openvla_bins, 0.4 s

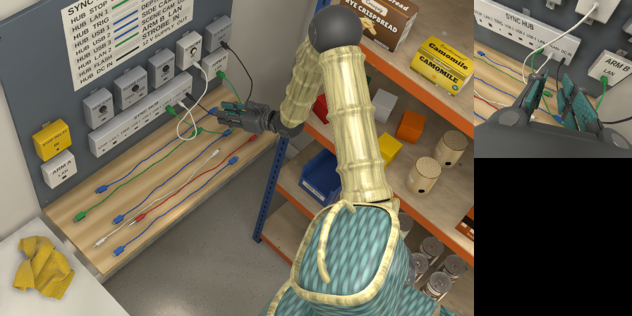R -37 -139 1920, -83 -17 54, 49 -68 54, 28. Base. Camera 1696, 11 -56 -82

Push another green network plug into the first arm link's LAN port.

69 167 115 130 114 99 59 128 128 128
